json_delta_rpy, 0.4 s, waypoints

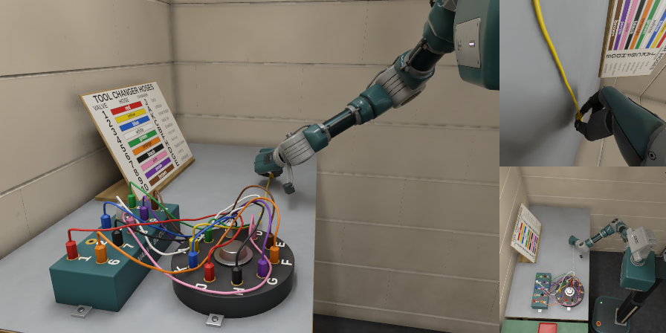R 492 -433 25, 1 -82 -58, 100 6 -7, 1, tips 16 36 124, 16 60 126, 7 44 67, -10 40 59, -21 39 54. Base. Camera 222 578 404, 31 -90 -32, -95 -32 1

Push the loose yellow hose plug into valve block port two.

{"arm": {"position": {"x": 9.8, "y": 38.3, "z": 85.3}, "rotation": {"roll": 10.8, "pitch": 0.1, "yaw": 0.1}, "grip": 0.00, "thumb": {"thumb_x": 1.5, "thumb_y": 14.6, "thumb_z": -4.9}, "index": {"index_x": 2.1, "index_y": -17.0, "index_z": -5.8}, "middle": {"middle_x": 0.1, "middle_y": 1.1, "middle_z": -3.9}, "ring": {"ring_x": -1.0, "ring_y": 1.8, "ring_z": -2.6}, "little": {"little_x": -0.1, "little_y": 1.3, "little_z": -2.6}}, "base": {"forward": 0.1, "left": 0.0, "turn_left": 0.0}}
